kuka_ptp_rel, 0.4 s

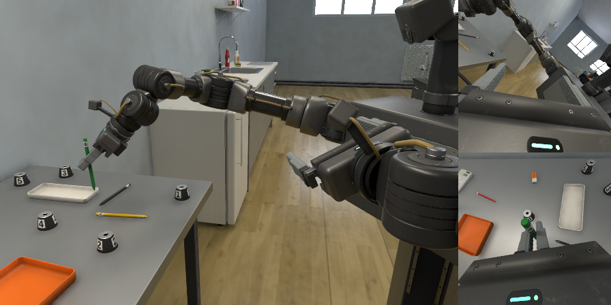R joints 105 45 -90 74 -67 -25 -53, 755 -448 156, 71 -21 -67, -27 -96 2, 8. L joints 71 35 -26 114 -56 39 -64, 421 78 323, -28 -96 -7, -88 23 41, 110. Torso joints 594. Base. Camera 767 449 486, -41 -85 -35, -90 43 0

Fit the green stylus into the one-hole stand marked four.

R: PTP_REL {A1 0.13, A2 0.21, A3 0.08, A4 0.48, A5 -0.22, A6 -0.11, A7 0.27}
R: GRIP(0.1)
L: PTP_REL {A1 -0.01, A2 0.03, A3 0.19, A4 0.36, A5 0.08, A6 -0.12, A7 0.31}
SET_base({forward 62.3, left 0.0, turn_left 0.00})
